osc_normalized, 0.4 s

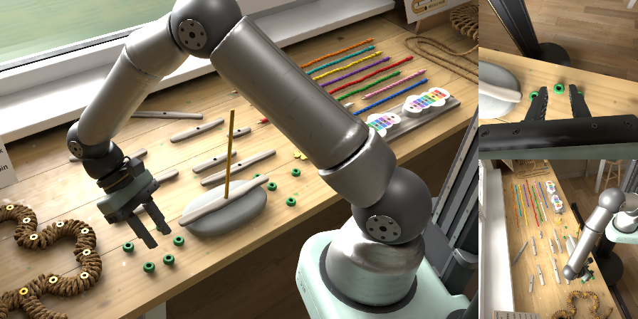R 365 -216 821, -47 50 -73, 73 68 0, 32. Base. Camera 449 481 1617, -24 -72 -65, -96 26 7

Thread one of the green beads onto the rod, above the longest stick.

[-0.062, 0.065, -0.169, 0.000, 0.000, 0.000, 0.42, 0.000, 0.000, 0.000]
